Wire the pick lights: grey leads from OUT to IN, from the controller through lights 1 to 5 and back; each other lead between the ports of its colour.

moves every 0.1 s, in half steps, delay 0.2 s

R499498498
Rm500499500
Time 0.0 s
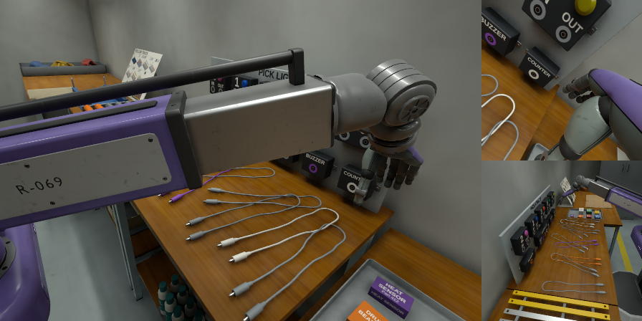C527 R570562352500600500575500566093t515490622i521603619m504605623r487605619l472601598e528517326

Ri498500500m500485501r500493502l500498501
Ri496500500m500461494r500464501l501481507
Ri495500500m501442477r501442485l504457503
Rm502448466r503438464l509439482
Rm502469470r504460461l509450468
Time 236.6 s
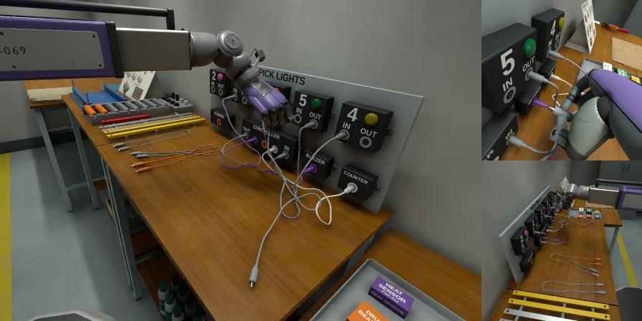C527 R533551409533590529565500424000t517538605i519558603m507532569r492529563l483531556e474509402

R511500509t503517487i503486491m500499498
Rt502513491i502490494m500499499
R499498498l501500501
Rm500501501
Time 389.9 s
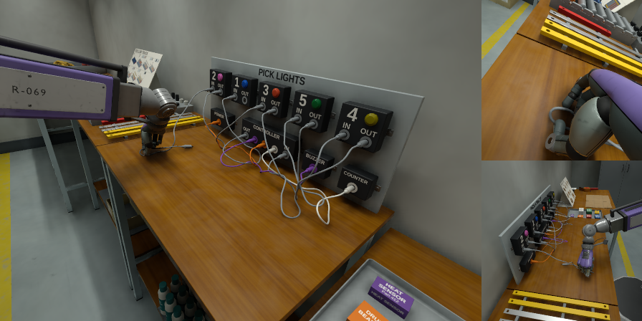C527 R424595440483598486458505591006t517530604i518566605m506535586r491531578l482532570e435538402

R501452497
R501442497
R502440499
R502446499
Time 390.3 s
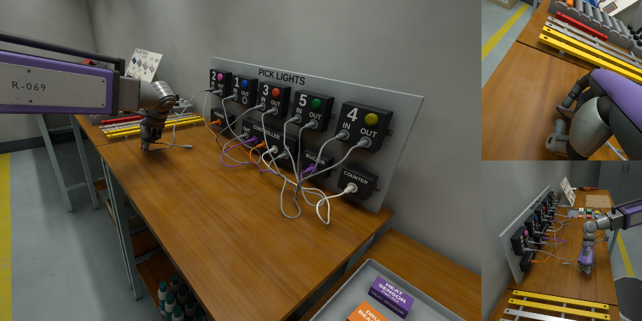C527 R424587440483598486458505591006t517530604i518566605m506536586r491531578l482532570e435532402

R501466497
R501484497
hold
hold
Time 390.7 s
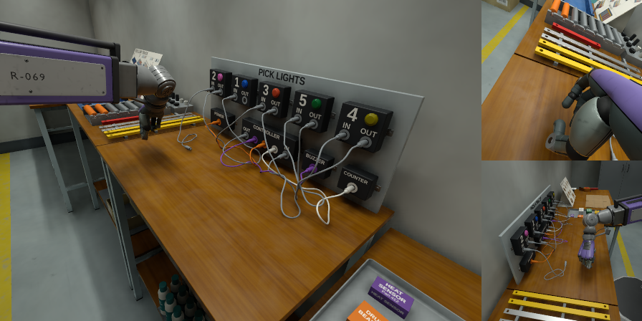C527 R424580440483598486458505591006t517530604i518566605m506536586r491531578l482532570e435526401

hold
R517502510500498500500
R533506521502492499500
R540512524501476494500
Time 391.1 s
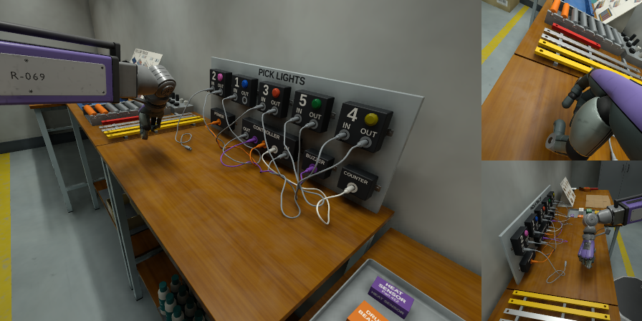C527 R425580440483598486458505590006t517530604i518566605m506536586r491531578l482532570e436526402

R531516518502458492500
R526518514504444488500
R525516512504436488500
R525512512502434489500
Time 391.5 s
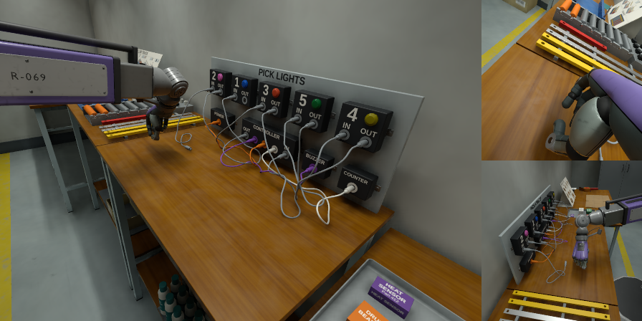C527 R432583445491598485438507578006t517530604i518566605m506536586r491531578l482532570e443528412

R523508513500432493500
R522504514498432494500
R522502514496432493500
R522498514493434493500
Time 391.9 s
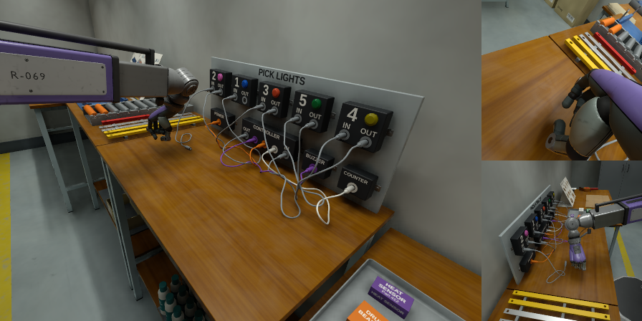C527 R437585447504599485410511543006t517530604i518566605m506536586r491531578l482532570e448529425

R522496514491434494500
R523494516488434493500
R523492516489434491500
R524492518488434489500
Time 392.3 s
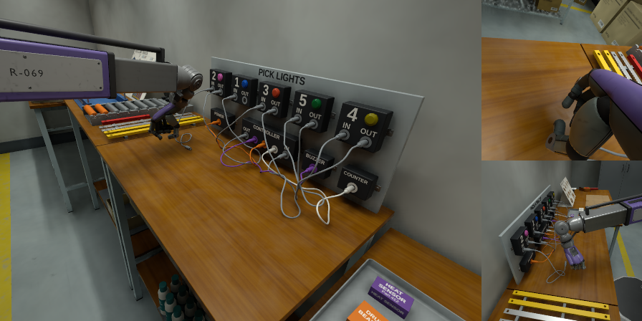C527 R441585451516597484401516499006t517530604i518566605m506536586r491531578l482532570e449529440

R524492518489436488500
R524492518488440486500
R524492518490444485500
R523494516493452486500
